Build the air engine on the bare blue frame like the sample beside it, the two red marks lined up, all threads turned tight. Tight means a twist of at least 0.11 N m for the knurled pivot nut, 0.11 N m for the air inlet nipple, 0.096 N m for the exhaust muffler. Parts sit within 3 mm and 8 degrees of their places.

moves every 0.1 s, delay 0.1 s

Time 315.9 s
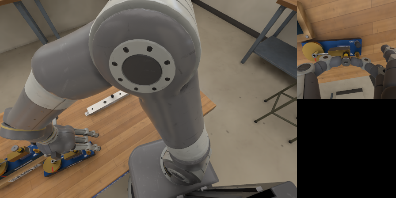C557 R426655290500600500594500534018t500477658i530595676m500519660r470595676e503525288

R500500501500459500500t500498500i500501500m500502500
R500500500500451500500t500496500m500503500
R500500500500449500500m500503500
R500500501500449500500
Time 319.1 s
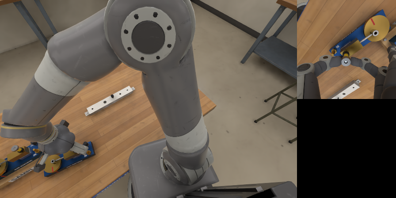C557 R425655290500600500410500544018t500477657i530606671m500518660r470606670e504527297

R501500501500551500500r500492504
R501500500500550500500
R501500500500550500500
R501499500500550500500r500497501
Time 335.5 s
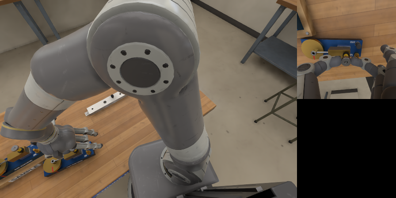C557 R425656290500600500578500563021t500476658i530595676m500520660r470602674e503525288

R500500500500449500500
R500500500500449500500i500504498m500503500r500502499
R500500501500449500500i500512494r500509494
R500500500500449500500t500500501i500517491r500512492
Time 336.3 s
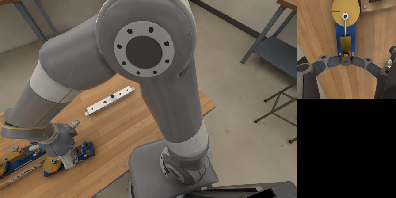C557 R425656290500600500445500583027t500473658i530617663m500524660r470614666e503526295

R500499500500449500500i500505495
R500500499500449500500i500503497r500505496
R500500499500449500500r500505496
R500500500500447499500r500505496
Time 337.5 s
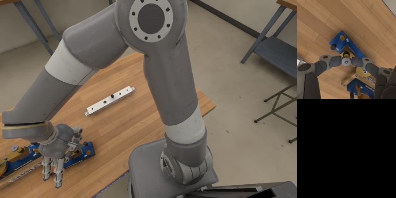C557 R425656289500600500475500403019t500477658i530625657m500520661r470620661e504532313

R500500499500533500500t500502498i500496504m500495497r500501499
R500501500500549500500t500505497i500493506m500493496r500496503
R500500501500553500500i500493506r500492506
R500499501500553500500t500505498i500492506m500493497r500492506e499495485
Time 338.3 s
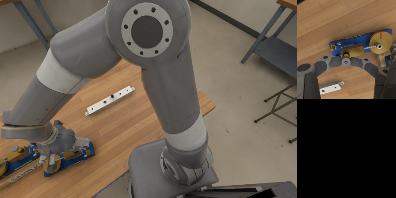C557 R425656290500600500400500504018t500477658i530611668m500518659r470609669e503528300

R500499500500551500500i500492505r500492505
R500500500500551501500i500492505r500492505
R500500500500551501500
R501499500500550500500
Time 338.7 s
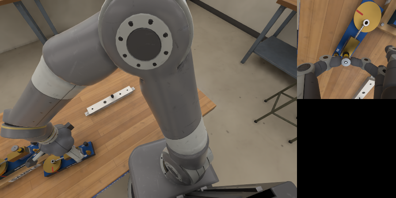C557 R425656290500600500433500575018t500477658i530601674m500518660r470600674e503526295

R501500500500550500500
R500500500500550500500
R501499500500551500500
R501500500500551500500
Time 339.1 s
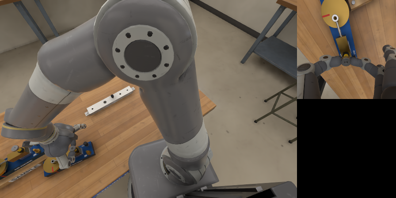C557 R425656290500600500515500599018t500477658i530599675m500518660r470598675e503526291

R500500500500550500500
R500500500500550500500
R501500500500551500500
R502500499500550500500
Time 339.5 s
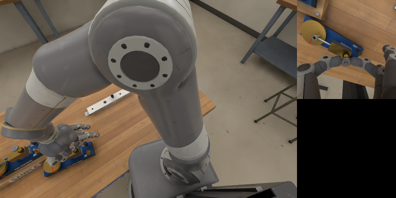C557 R425656290500600500574500567018t500477658i530599675m500519660r470598675e503525287

R501500498500533500500
R500500499500512500500
hold
hold
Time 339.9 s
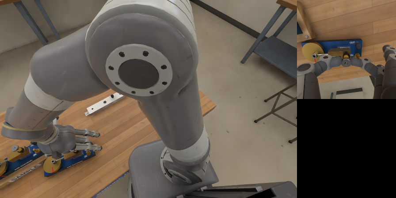C557 R426656290500600500594500533018t500477658i530599675m500518660r470598675e503525286

R501500499500499500500m500494497r500500499
R501500498500498500500t500502499m500497499
R501499498500498500500t500499500m500501500r500501500
R501500498500494500500t500498500m500502500r500501500
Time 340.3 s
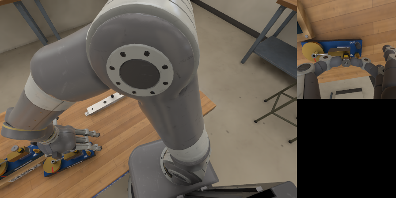C557 R426656289500600500594500535019t500477658i530599675m500519660r470598675e503525286

R501500499500477500500t500497500m500503500
R501500500500459500500t500496500m500503500e501501508
R500500501500452500500t500497500
R500500501500451500500t500499500i500510494m500502500r500511494
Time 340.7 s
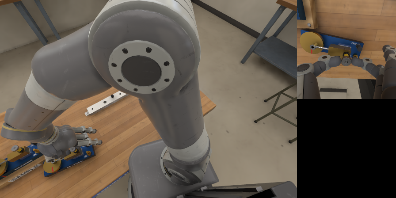C557 R426656289500600500563500578026t500474658i530599675m500522660r470598675e503525289

R499499500500450500500i500515491r500516490
R499499501500450500500i500515490m500501500r500519487
R500500501500451500500i500512491r500515489
R500500500500451500500r500511491
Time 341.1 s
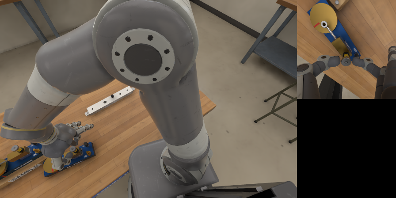C557 R425656289500600500500500600027t500473658i530613666m500524660r470615665e503526292

R500500499500464500500i500507494
R500500500500485500500r500503497
R500500500500497500500i500506495r500502498
Rt500501500i500510491m500499500
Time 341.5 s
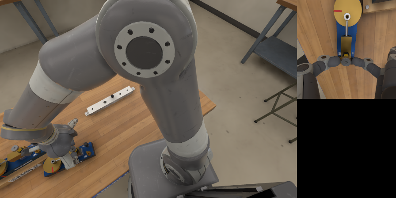C557 R426656289500600500459500591027t500473658i530614666m500524660r470623658e503526293

Rt500505500m500495500r500501499
hold
Rm500495500
Rt500498500m500495500
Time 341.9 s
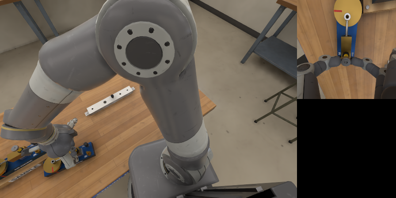C557 R425656289500600500459500591020t500477658i530618662m500520660r470624657e503526293

Rt500501499i500506495m500496498r500499501
Rt500506497i500502498m500489494r500495505
Rt500511494i500498502m500484490r500493506
Rt500511494i500492506m500483490r500493506
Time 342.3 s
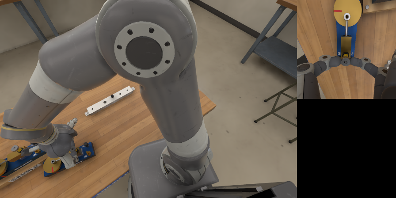C557 R425656289500600500459500591017t500477657i530621660m500518660r470622659e503526293

Rt500512495i500492506m500482491r500492506
Ri500492506r500492506
Ri500492505r500492506
Ri500492505r500492505
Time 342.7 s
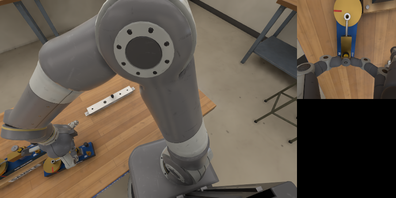C557 R425656289500600500459500591016t500478657i530612667m500517659r470613667e503526293

Ri500493504r500492505
R500500500500505500500i500492504m500482490r500494504
R500501500500514500500i500493504r500493504
R501501500500519500500i500494503r500496502
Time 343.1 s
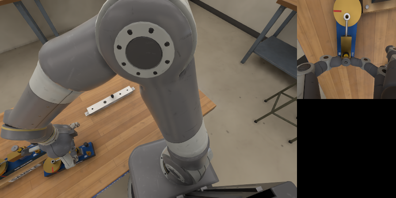C557 R425656289500600500468500595016t500478657i530601673m500517660r470604673e503526293

R501501500500520500500i500495502r500498501
R500501500500515500500r500498501
R500501500499507500500i500497501
hold
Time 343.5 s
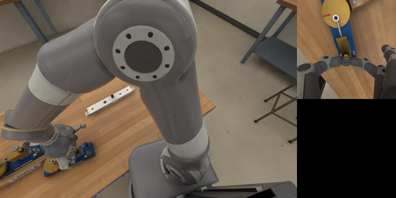C557 R425656289500600500488500599016t500478657i530596676m500518660r470600674e503526292

R500501500500501500500
hold
hold
R500501500500508500500
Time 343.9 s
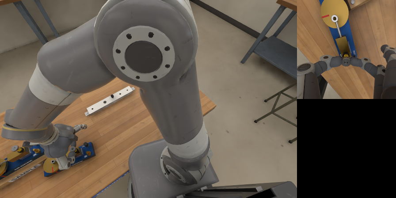C557 R425656289500600500489500599017t500478657i530595676m500518660r470599675e503526291

R501501500500519500500
R501501501500518499500
R502501501500509499500
hold
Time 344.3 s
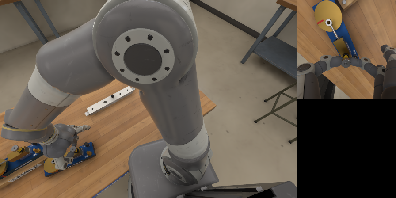C557 R425656289500600500509500600016t500478658i530595676m500517659r470599675e503526291

hold
R502500500
R502499500t500509496m500487494r500499500
Rt500503498m500495498
R502499500500498500500t500499500m500501500r500501500
Rt500498500m500502500r500501500
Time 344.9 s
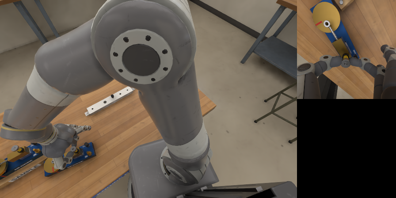C557 R425656289500600500510500600017t500477658i530595676m500517660r470598675e503526291

Rt500497500m500502500
R502500500t500496500m500503499
Rt500494500i500514493m500507500r500512493
Rt500494500i500520489m500507500r500514491
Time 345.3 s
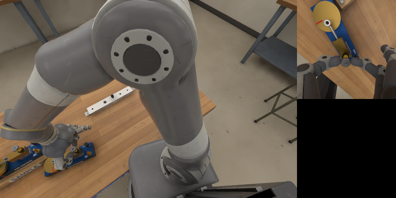C557 R426656289500600500509500600024t500474658i530595676m500521659r470600675e503526291

Rt500498500i500522486m500505501r500513492
Rt500501500i500515489m500501500r500509493
R500494500t500505500i500512491m500499500r500513490
R500481502t500507499i500504497m500494498r500507494
